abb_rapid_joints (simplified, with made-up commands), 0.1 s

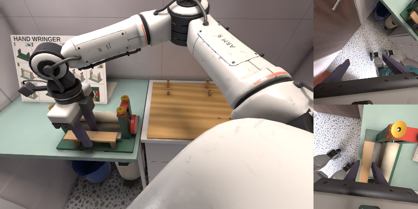R joints 107 29 -109 96 -76 79 24, 470 -119 948, 0 0 -100, 64 -77 0, 46. L joints -12 129 43 110 135 -98 42, 335 286 1176, 0 0 -100, 0 -100 0, 128. Torso joints 358. Base. Head -48 42. Camera 126 -62 1334, 50 -55 -67, -74 -67 0
T_ROB_R: MoveAbsJ [107.4,28.8,-108.6,96.1,-75.9,78.7,23.9], v10, fine, tool0;
T_ROB_R: g_MoveTo 46.0;
T_ROB_L: MoveAbsJ [-11.8,128.9,42.7,109.9,135.2,-97.6,42.2], v10, fine, tool0;
T_ROB_L: g_MoveTo 128.0;
Set_torso [358.2];
Set_base [0.0,0.0,0.0];
Set_head [-47.6,42.0];

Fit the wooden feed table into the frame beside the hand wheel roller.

T_ROB_R: MoveAbsJ [109.2,28.9,-107.3,95.7,-74.2,81.0,23.5], v100, fine, tool0;
